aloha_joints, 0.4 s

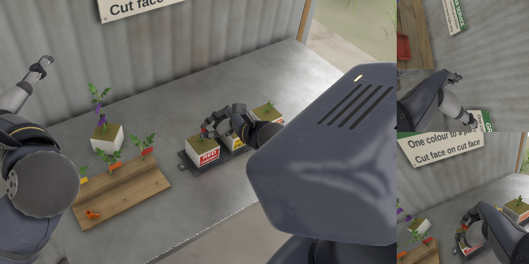R joints 10 34 -22 126 5 -67 99, 547 -177 141, 53 57 -63, 75 -66 2, 10, tips 15 29 125, 16 63 125, 6 43 74, -10 40 66, -21 39 59. L joints 56 30 -14 141 20 -106 144, 509 204 509, 83 -55 11, -55 -75 38, 96, tips 15 12 123, 21 -106 124, 4 -106 125, -13 -107 122, -28 -104 102. Torso joints 712. Camera 1 228 858, 56 -39 -73, -55 -83 2
[0.978, 0.524, -0.244, 2.461, 0.346, -1.850, 2.519, 1.00, 0.015, 0.012, 0.123, 0.021, -0.106, 0.124, 0.004, -0.106, 0.125, -0.013, -0.107, 0.122, -0.028, -0.104, 0.102, 0.182, 0.589, -0.388, 2.207, 0.090, -1.164, 1.726, 0.10, 0.015, 0.029, 0.125, 0.016, 0.063, 0.125, 0.006, 0.043, 0.074, -0.010, 0.040, 0.066, -0.021, 0.039, 0.059, 0.712]

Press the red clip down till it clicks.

[0.977, 0.523, -0.249, 2.451, 0.342, -1.842, 2.517, 1.00, 0.015, 0.012, 0.123, 0.021, -0.106, 0.124, 0.004, -0.106, 0.125, -0.013, -0.107, 0.122, -0.028, -0.104, 0.102, 0.170, 0.578, -0.398, 2.168, 0.080, -1.131, 1.724, 0.12, 0.015, 0.029, 0.125, 0.014, 0.067, 0.125, 0.007, 0.043, 0.073, -0.010, 0.040, 0.066, -0.021, 0.039, 0.059, 0.711]
